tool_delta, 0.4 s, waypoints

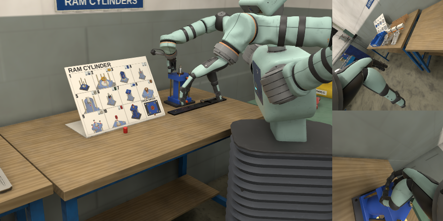R 31 421 1777, -1 100 0, 33 1 94, 2, tips 14 27 89, 19 49 90, 5 36 60. L 93 267 854, 0 100 0, 96 0 26, 81, tips 13 10 103, 18 -89 104, 3 -90 105. Base. Camera 576, 0 33 94, 100 -1 0

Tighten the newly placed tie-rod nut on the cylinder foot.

R500499500499501583498t503512494i499489494m500500496 L501500500 B500500500
